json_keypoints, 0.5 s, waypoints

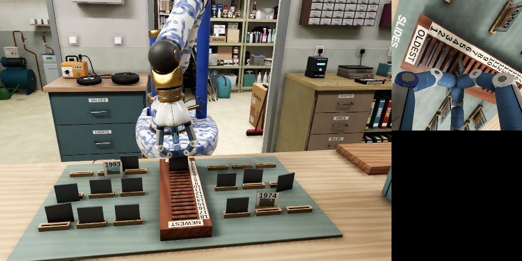R 452 2 93, 7 12 -99, 100 -3 6, 2, tips 0 -10 132, 6 5 132, -6 5 131. Base. Camera 1072 -52 414, -92 15 -37, 15 99 2
{"arm": {"points": [443.8, -12.1, 212.0, 441.1, 2.1, 92.4, 462.6, 1.5, 93.8], "thumb": [0.0, -10.4, 132.3], "index": [6.4, 4.7, 132.1], "middle": [-6.3, 4.9, 131.4]}, "base": [0.0, 0.0, 0.000]}

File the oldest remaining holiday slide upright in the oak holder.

{"arm": {"points": [443.6, -16.6, 201.8, 440.7, 1.1, 82.7, 460.6, 0.4, 83.8], "thumb": [0.0, -4.1, 128.5], "index": [-0.6, -1.3, 126.1], "middle": [0.0, -0.1, 126.2]}}
